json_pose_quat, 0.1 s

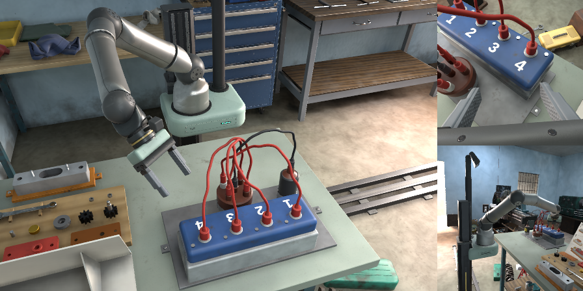R 624 -173 210, 49 44 -75, 67 -74 0, 80. Base. Camera 1272 -255 819, -76 23 -61, 29 96 -1
{"arm": {"position": [0.624, -0.173, 0.210], "rotation": [0.126, -0.873, -0.336, -0.331], "gripper": 0.080}, "base": [0.000, 0.000, 0.000]}

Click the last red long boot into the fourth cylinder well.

{"arm": {"position": [0.566, -0.161, 0.215], "rotation": [0.115, -0.888, -0.310, -0.320]}}
